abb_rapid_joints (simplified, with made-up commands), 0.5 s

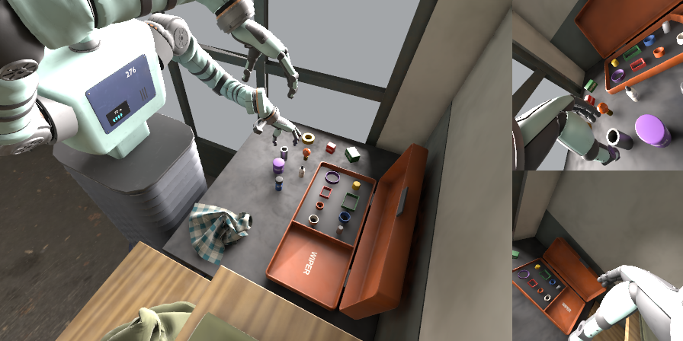R joints 139 36 -92 88 -110 93 -127, 471 57 1227, 0 0 -100, 100 0 0, 81, tips 13 -10 103, 18 89 104, 3 90 105. L joints 9 36 -15 126 43 -116 97, 417 300 828, 0 0 -100, -86 -50 0, 56, tips 13 -6 105, 18 -74 106, 4 -74 105. Torso joints 251. Base. Camera 677 -357 1527, -32 55 -77, 88 47 -3
T_ROB_R: MoveAbsJ [138.9,35.8,-91.5,88.3,-110.1,93.5,-126.7], v10, fine, tool0;
T_ROB_R: g_MoveTo 80.6;
T_ROB_R: Set_thumb [12.6,-10.3,103.3];
T_ROB_R: Set_index [17.8,89.0,104.3];
T_ROB_R: Set_middle [3.4,89.6,105.3];
T_ROB_L: MoveAbsJ [9.4,35.7,-15.0,125.6,43.2,-116.4,97.0], v10, fine, tool0;
T_ROB_L: g_MoveTo 55.8;
T_ROB_L: Set_thumb [12.9,-5.8,105.0];
T_ROB_L: Set_index [17.6,-74.2,105.9];
T_ROB_L: Set_middle [3.6,-74.1,105.3];
Set_torso [250.8];
Set_base [0.0,0.0,0.0];

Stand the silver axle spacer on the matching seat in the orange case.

T_ROB_L: MoveAbsJ [9.0,36.0,-15.8,124.7,41.8,-114.2,96.6], v20, fine, tool0;
T_ROB_L: g_MoveTo 41.1;
T_ROB_L: Set_thumb [12.4,-13.3,104.5];
T_ROB_L: Set_index [17.6,-67.1,105.2];
T_ROB_L: Set_middle [3.6,-66.8,105.4];
Set_base [0.0,0.1,0.0];
